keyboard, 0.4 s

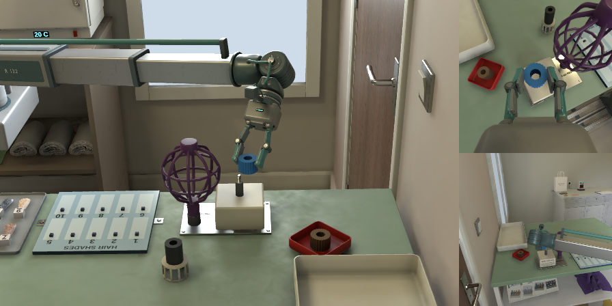R 18 745 1381, -32 64 -70, -91 0 42, 42. Camera 899, -2 47 88, 100 3 0

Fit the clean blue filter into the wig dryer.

> a12 f2 s2 e3 x9
